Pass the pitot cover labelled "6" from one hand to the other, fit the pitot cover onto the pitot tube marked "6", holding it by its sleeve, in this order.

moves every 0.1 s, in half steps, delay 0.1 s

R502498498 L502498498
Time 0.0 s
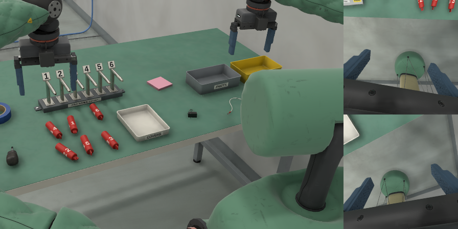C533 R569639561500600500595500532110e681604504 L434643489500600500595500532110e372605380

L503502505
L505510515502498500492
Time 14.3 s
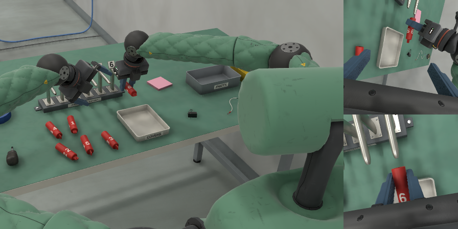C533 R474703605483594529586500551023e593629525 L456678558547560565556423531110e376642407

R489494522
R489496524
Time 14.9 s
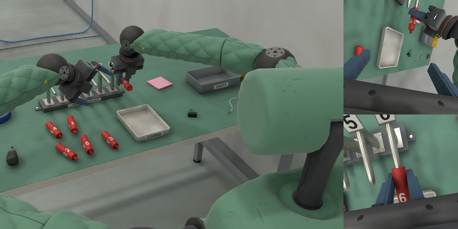C533 R469703614483594529586500551023e582633523 L456678558547560565556423531110e376642407

R483496531
R487496524
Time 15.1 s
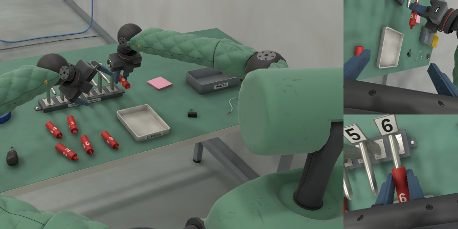C533 R467703617483594529586500551023e576635522 L456678558547560565556423531110e376642407

R493496513 L504498499
R499496506
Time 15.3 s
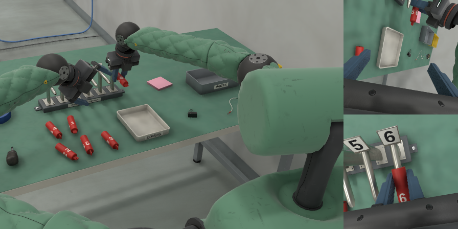C533 R465703620483594529586500551023e571637520 L456678558547560565555423531110e376642407

R502496502
R502496502
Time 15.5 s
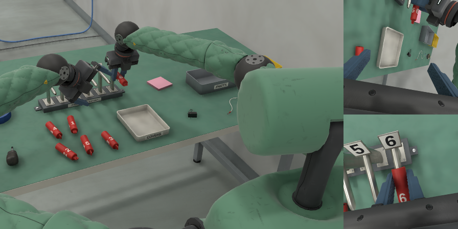C533 R465703621483594529586500551023e569637520 L456678558547560565556423531110e376642407

hold
hold
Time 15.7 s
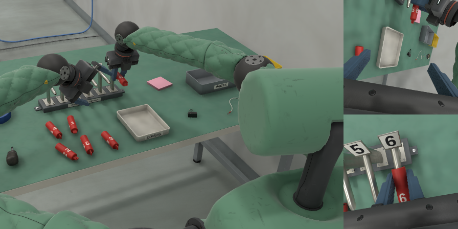C533 R465703621483594529586500551023e569638519 L456678557547560565556423531110e376642407

R502496498
R503496495
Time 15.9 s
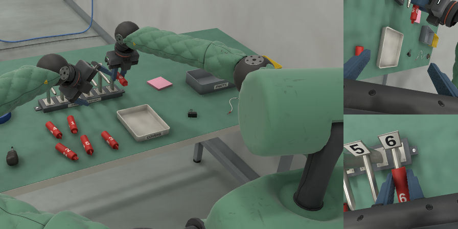C533 R465703621483594529586500551023e569638519 L456678557547560565556423531110e376642407

hold
R503496495
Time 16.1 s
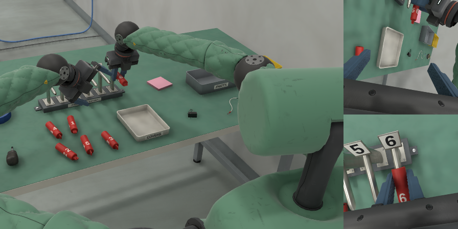C533 R465703621483594529586500551023e569637520 L456678558547560565555423531110e376642407

L503494496
hold
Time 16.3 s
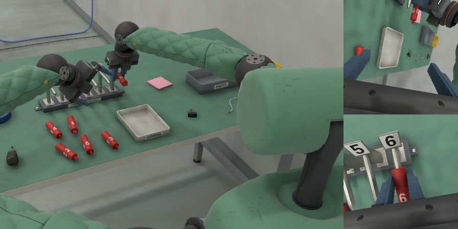C533 R465703621483594529586500551023e570637520 L456678558547560565555423531110e376642407

R503496495500500500519
hold
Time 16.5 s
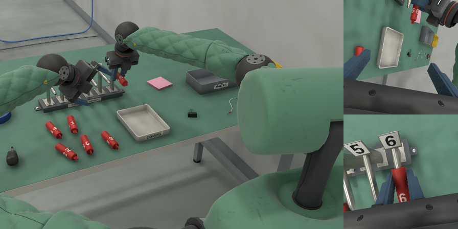C533 R465703621483594530586500551023e570637520 L456678558547560565556423531110e376642407

hold
hold
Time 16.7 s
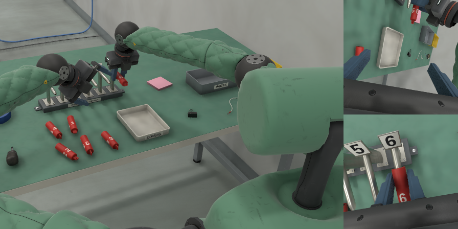C533 R465703621483594529586500551035e570637520 L456678558547560565556423531110e376642407

R505492497
R508482491
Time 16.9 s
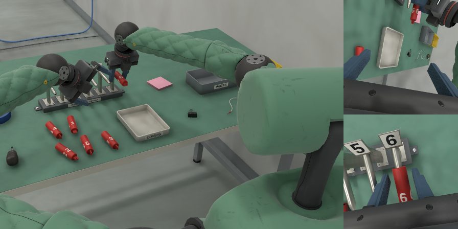C533 R465703621483594529586500551042e570637520 L456678558547560565555423531110e376642407

R511470484
R520454473
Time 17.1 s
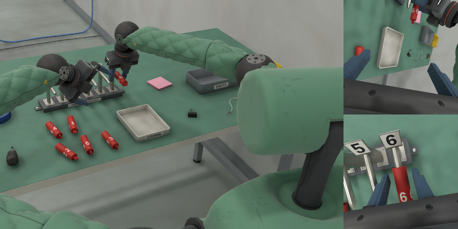C533 R465702620483594529586500551042e571636520 L456678558547560565555423531110e376642407

R524442462500500502503
R533436449
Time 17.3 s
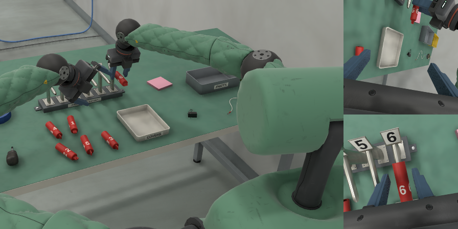C533 R466699618483594530586500551042e576633521 L456678558547560565555423531110e376642407

R537440440500500500507e552460506
R539442437
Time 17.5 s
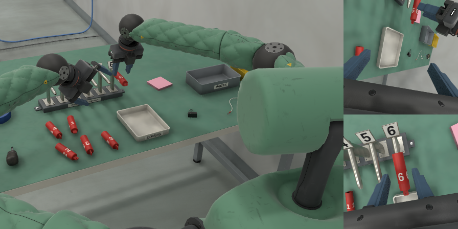C533 R469692613482594530586500551042e584627523 L456678558547560565556423531110e376642407

R537446436
R530460451
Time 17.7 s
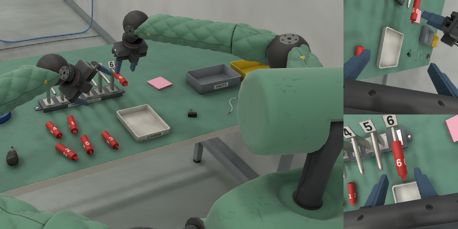C533 R473686607482594530586500550049e592621524 L456678558547560565556423531110e376642407

R521472467
R511486484
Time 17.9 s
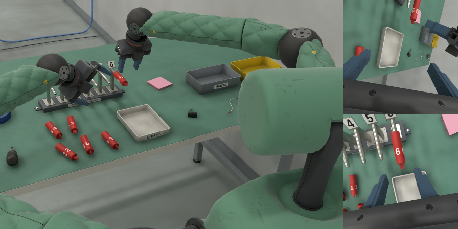C533 R476682601483594530586500550049e598617524 L456678557547560565556423531110e376642407

hold
hold
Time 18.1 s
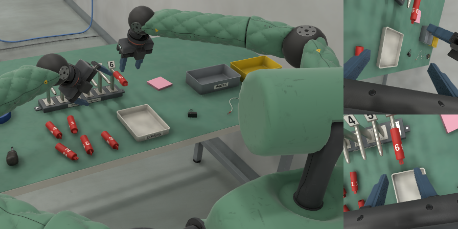C533 R477681600483594530586500550049e600616524 L456678558547560565556423531110e376643407

hold
hold
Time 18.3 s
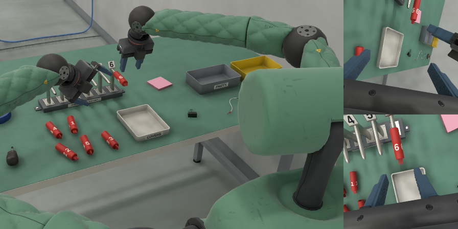C533 R477681600483594530586500550049e600616524 L456678558547560565555423531110e376643407

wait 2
R502496498
hold
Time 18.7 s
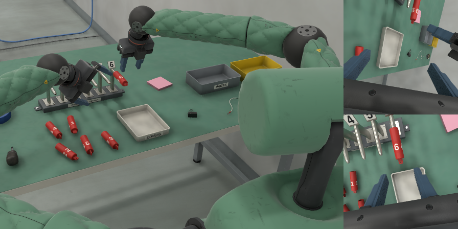C533 R477681600483594530586500550049e600616524 L456678558547560565556423531110e376642407

hold
L504496499
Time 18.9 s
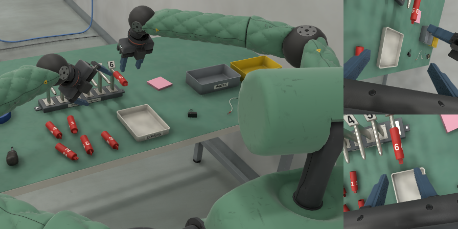C533 R477681600483594530586500551049e600616524 L456678558547560565555423531110e376642407

hold
hold
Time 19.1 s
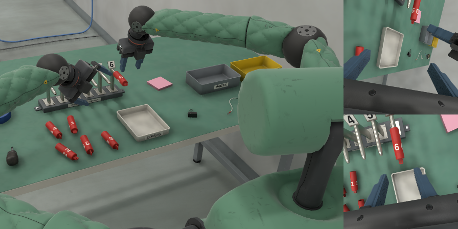C533 R477681600483594530586500551049e600616524 L456678558547560565555423531110e376642407

hold
hold
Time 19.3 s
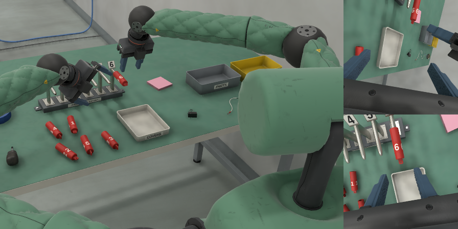C533 R477681600483594530586500551049e600616524 L456678558547560565556423531110e376642407

hold
hold
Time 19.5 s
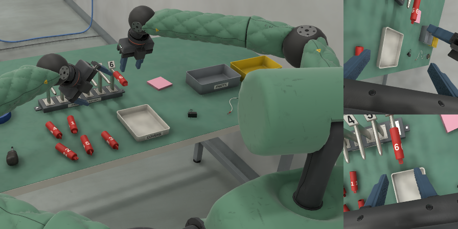C533 R477681600483594530586500551049e600616524 L456678558547560565556423531110e376642407

done
